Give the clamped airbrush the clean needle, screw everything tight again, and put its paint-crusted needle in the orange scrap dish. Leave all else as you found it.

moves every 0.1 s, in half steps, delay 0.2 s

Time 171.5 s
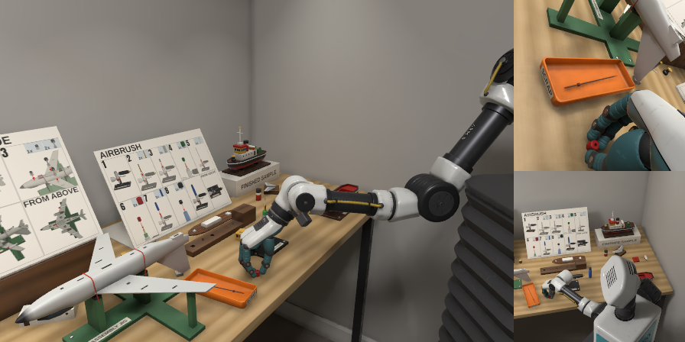C518 R498632448500600500403500475006t515534625i524557625m506553626r490540566l479539560e600583449

Rt501512495i499496498m500497497r500500497l500500497
Rt502515495i499494498m499495497l501500497
R502496498502498500500t501512497r500500497
R502484498502484500500t502511497i498493498m500497499r500500497l501501498
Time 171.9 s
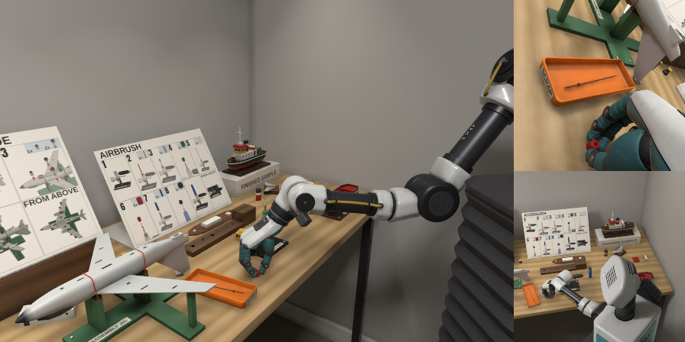C518 R498633448500600500403500475002t515537624i524557625m506552624r490541564l479539558e600583449

R502468498500468500500i498492497l500500498
R500434500500460502500i497489496m500500501r499500497l500500498
R500406500500458502500m500501501r499500497l500500498
R500388498500458500500
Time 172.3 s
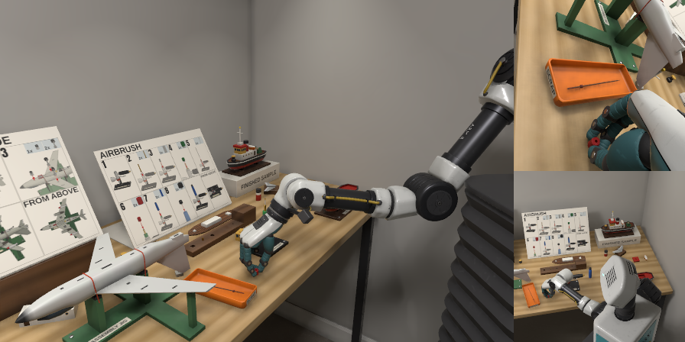C518 R498630448501600500406501465000t514540623i524559626m506548623r491540561l479540555e599582451

R502382498500458500500r500501497l500501498
R502384502500458498500
R503390510498458498500
R506410531498458500500i498490496r500501499l500501499
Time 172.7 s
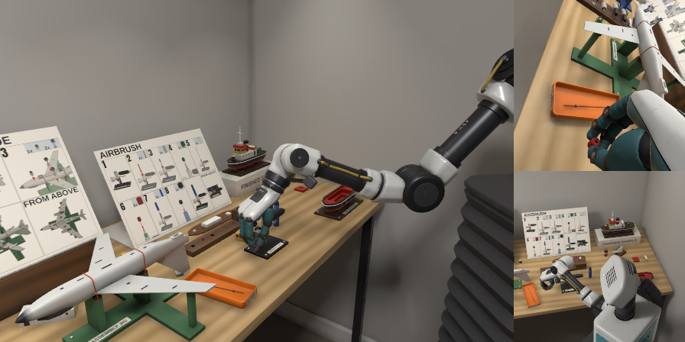C518 R498611448499600500420500440000t514540623i524559626m506548623r490540558l479540553e593578456

R511430556500458500500
R513456572500460500500
R513470578500460498500t503509497i498489496m500502501r500501499l500501499
R513480578498458498500
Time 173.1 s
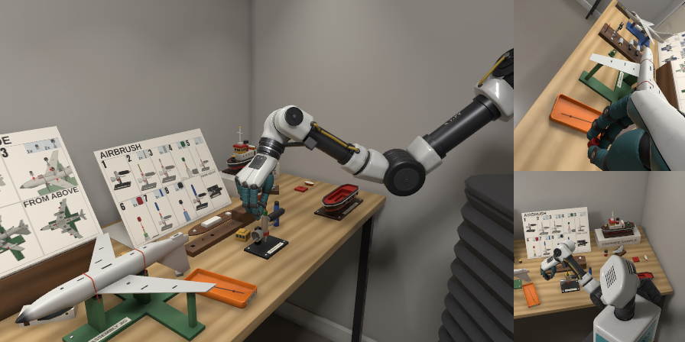C518 R499593454499600500441500419000t514540623i524559626m506548623r490542557l478541552e585571465

R513482574498458500500
R512490566500458500500
R511498558500460500500i497488496
R508504547500462500500
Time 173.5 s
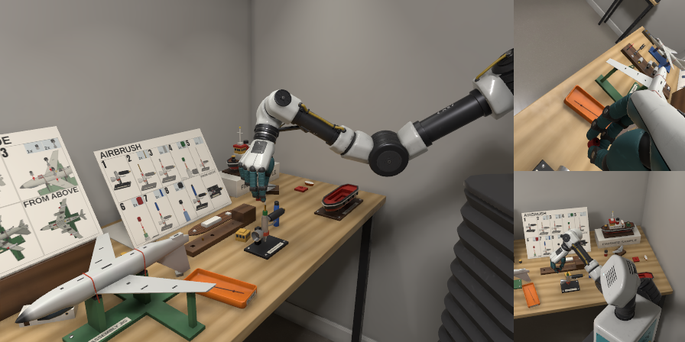C518 R501589469500600500466500406000t514540623i524558626m506549623r490542556l478542551e580562477

R507506539500464500500
R507502523502474500500t504509497i498489496m501502501
R505498511
R504498502502496500500
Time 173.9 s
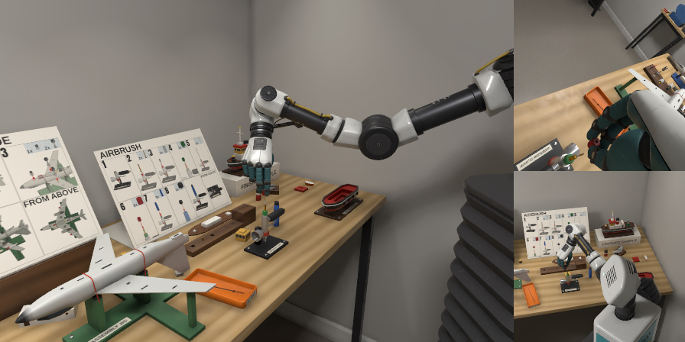C518 R502590480500600499492499400000t514540623i524558626m506549623r490542556l478542551e575553481

hold
hold
hold
R505500495511500511500
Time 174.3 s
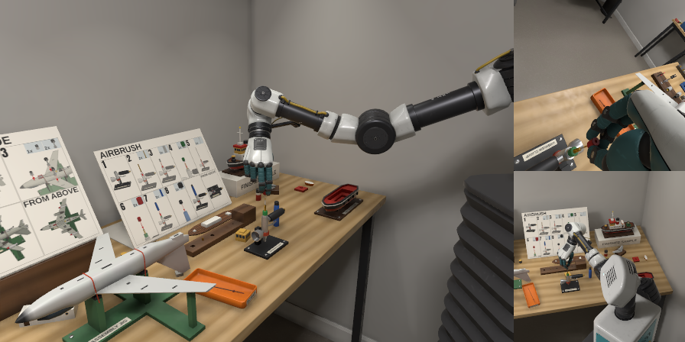C518 R503591482500600500499500400000t515540623i524558626m506549623r490542556l478542551e574550481

R507506491520500521500m500503502
R509516491516500518500
R507520495509500511500
R504520497
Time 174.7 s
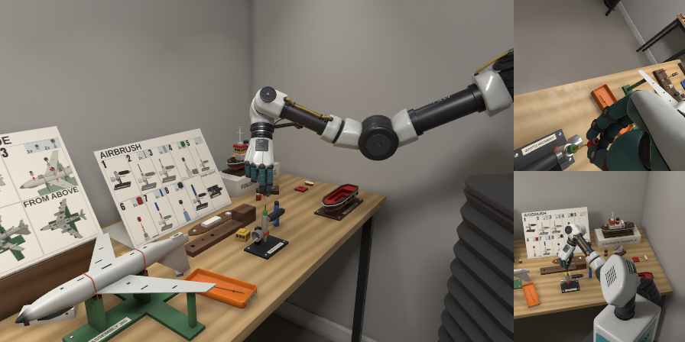C518 R503592481493600507498506400000t515540623i524558626m506549624r490542556l478542551e577556481

R502514498
hold
R502502498
hold
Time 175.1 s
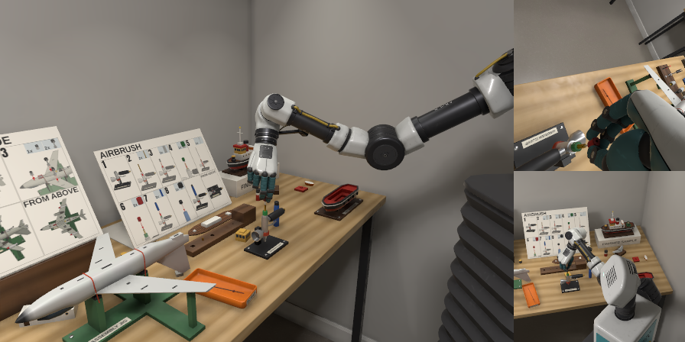C518 R503595481488599510498510401000t515540623i524558626m506550624r490542556l478542551e580560480

hold
R502494498
R502486498
R502478498
R502474498498502498500
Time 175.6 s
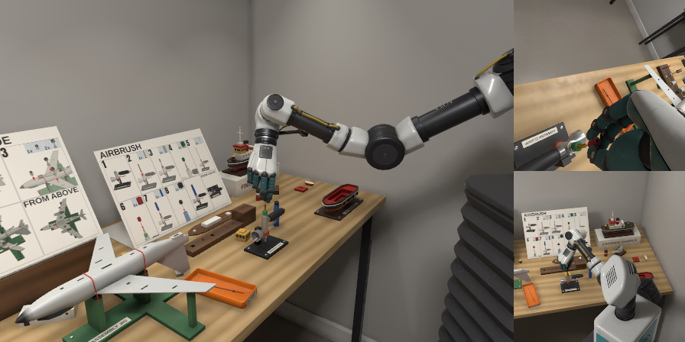C518 R503595481489599510498510401000t515540623i524558626m506550625r490542556l478542551e580560480

R502482500491510491500
R500490502486516484500
R498494504480520481500
R498494504480520481500
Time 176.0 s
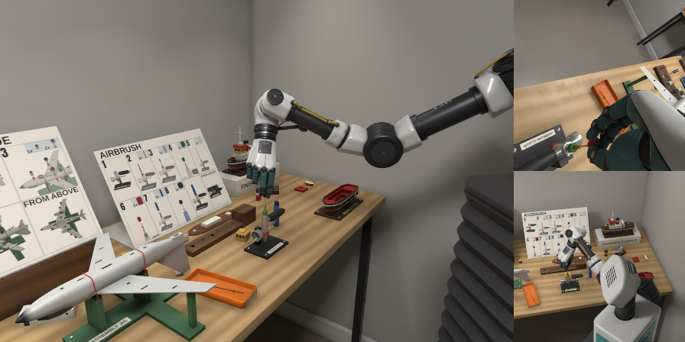C518 R503592481493600507494507400000t515540623i524558626m506550625r490542556l478542551e578557481

R499494506480520483500
R500494504482516486500
R502496500487512490500
R502496498493506495500
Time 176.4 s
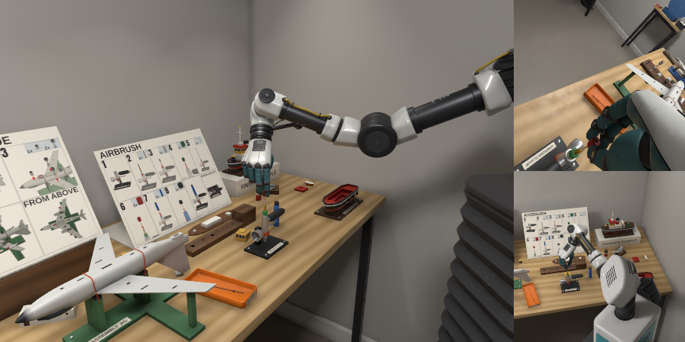C518 R502592482505600495482496402000t515540623i524558626m506550625r490542556l478542551e576552483

hold
hold
R502496498
hold
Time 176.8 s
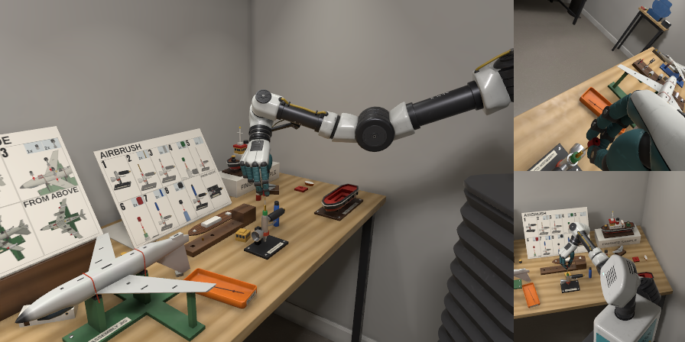C518 R502592482509599488477490403000t515540623i524558626m506550625r490542556l478542551e575549485

R502496498500502500500
hold
hold
hold
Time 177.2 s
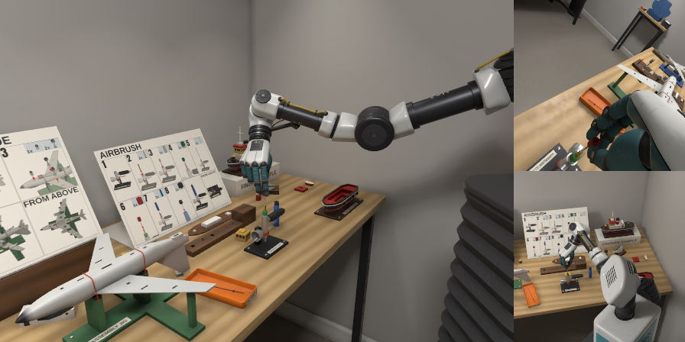C518 R502592482509599488476490403000t515540623i524558626m506550625r490542556l478542551e575549485

hold
Rt504508498m500501501
R506496497
hold
Rt504509497i497488495m500501500
hold
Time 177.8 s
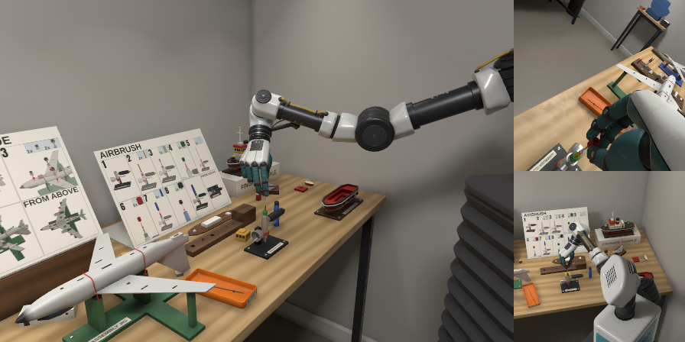C518 R502592482509599488476490403000t515540624i524558626m506550625r490542556l478542551e575550485

hold
R502502498i498490496
R502508496
R504512497
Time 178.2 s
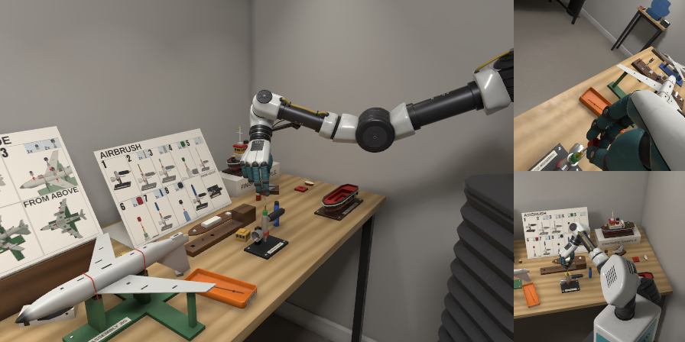C518 R503592482509599488476490403000t515539624i524558625m506549624r490542556l478542551e575550485

R504514497t502507498
R504512499t502505498i497491497m501502501
R502508498
R502502498
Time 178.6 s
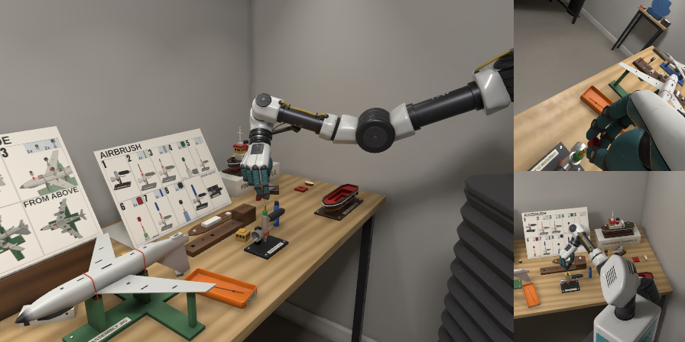C518 R503595482509599488476490403000t515539624i525558625m506550624r490542556l478542551e575550484

hold
hold
R504504499
R504510499t502507498i498490496
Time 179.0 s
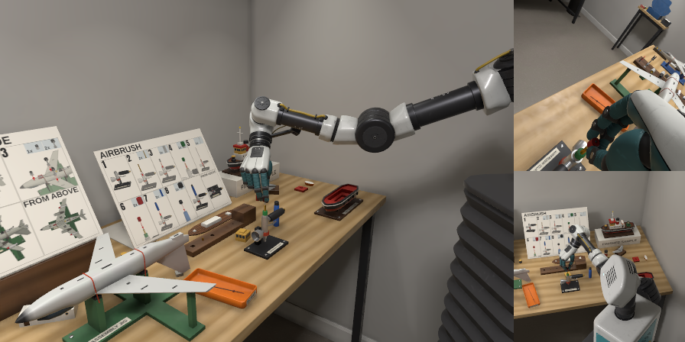C518 R502596482509599488476490403000t516539624i524558626m506550624r490542556l478542551e575550484

R504514497
R502512496
R504510497i498490496
R504506499t501508497
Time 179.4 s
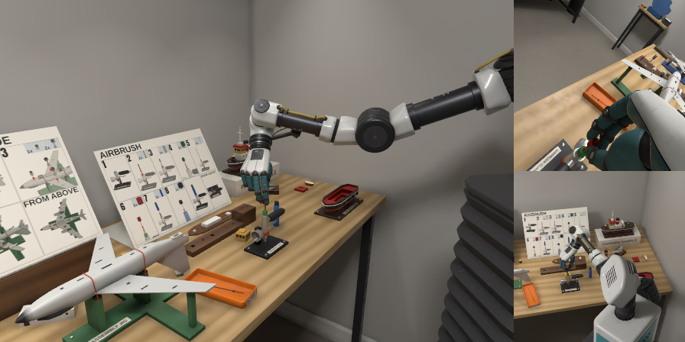C518 R503599482509599488476490403000t516539624i524558625m506549624r490542556l478542551e575550484

hold
hold
Rt502509497i497489496m500502501
hold
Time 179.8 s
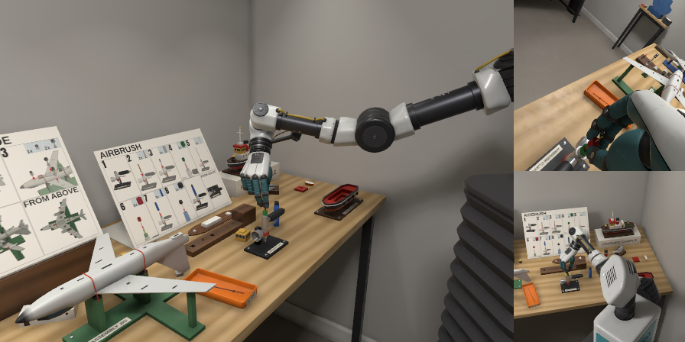C518 R503601482509599488476490403000t515539624i524558625m506549624r490542556l478542551e574550484

Ri498489496
Rt501504499i499494498m500501501
Rt500499500i501500500m501500500
Rt500497500i500502500m500502500
Rt500496500i500504500m500505500
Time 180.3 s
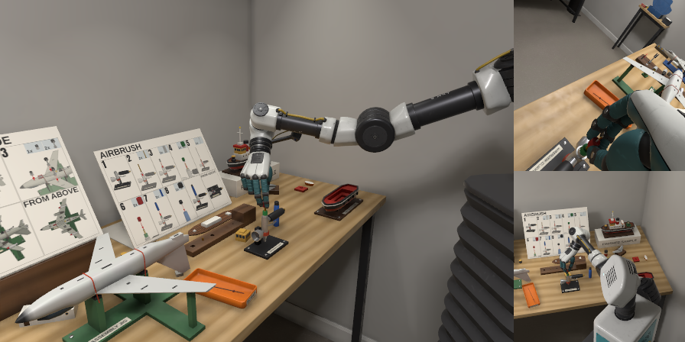C518 R503601482509599488476490403000t515539623i524558625m506549624r490542556l478542551e574550484

Rt500493500i500506499m500513500r500499502l500499501
Ri499506499m500516501r500497503l501497503
Rt500496501i499502500m500515502r500498506l501498506
Ri499498501m500506502r500499504l501499504
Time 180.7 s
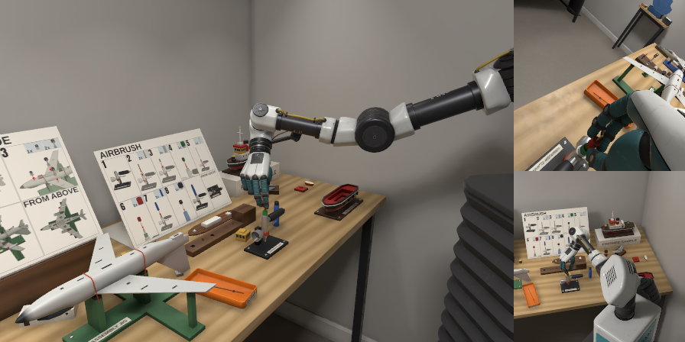C518 R503601482509599488476490403008t515535624i525563625m506554623r490542556l478542551e574550484

R503494494504492502500m500499501r500500503l500500502
R505494493509478509500i500498500m500496500r500500502l500500502
R505494491514468514500r500500502
R509496491516464514500r500500502
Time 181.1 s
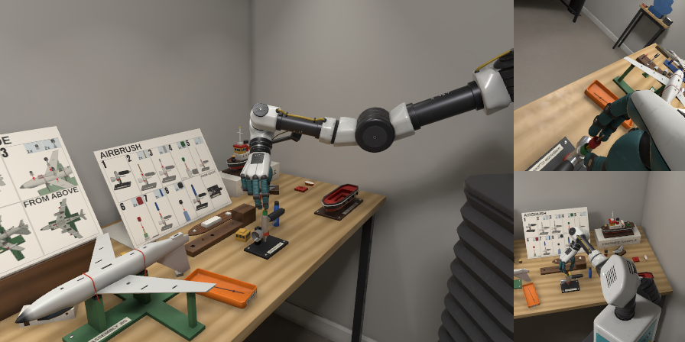C518 R503601482509599489478491403019t515531624i524564626m506566626r490540562l479540556e574549483

R507494493513470512500r500500502l500500502
Rr500500502
Rr500500502
R504496499
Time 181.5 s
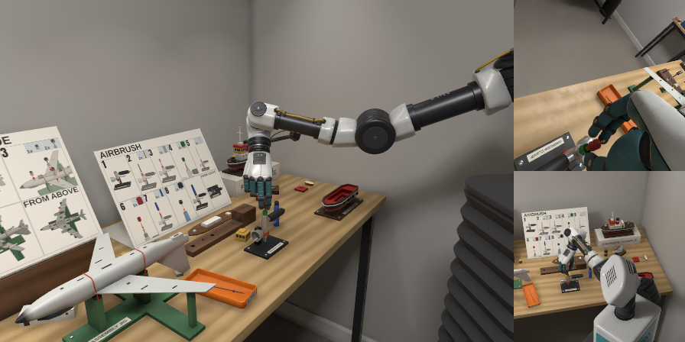C518 R503601481501600499500499400017t515531625i524563625m506563625r490540564l478540558e573550480

hold
Rl501499501
Rt500505500i500495500m500495500
hold
Rt500505500i500494500m500495500
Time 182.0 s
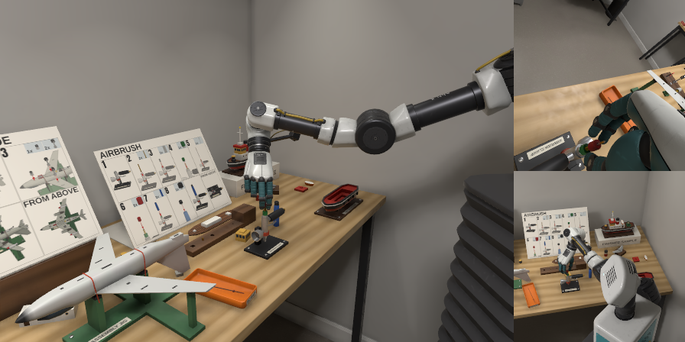C518 R503601481500600500502500400017t515531625i524563625m506563625r490540566l479539560e573550479

Rt500505500i500494500m500495500
Rt500501500i500494500m500495500
Ri500499500m500495500
Rt500505498i499497499m500499499l500500499
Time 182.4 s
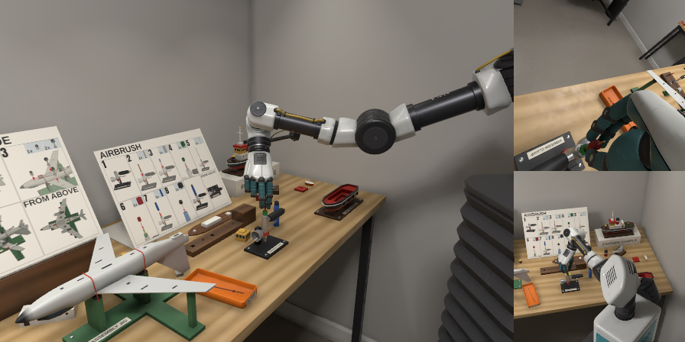C518 R503601481500600500502500400006t515536625i524557626m506557626r490540566l479539560e573550479

Rt501511497i499496498m500498498r500501498l500501498
Rt501512497i499494498m500497498r500500497l501500497
Rt501511497i499495498m500496498l501500497
Rr500500497l501500497
Ri498494498r500500497
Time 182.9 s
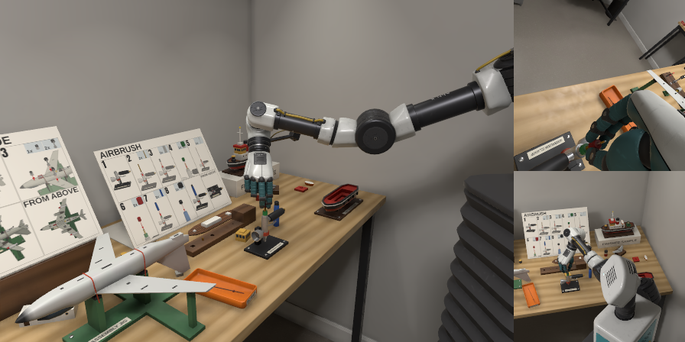C518 R503601481500600500502500400003t515538625i524555626m506556625r491540564l479539557e573550479

Rl500500498
Rr500500497l500500498
hold
R504500497r499500497l500501498
hold
Rt501511496m499495498r500501498l500501498
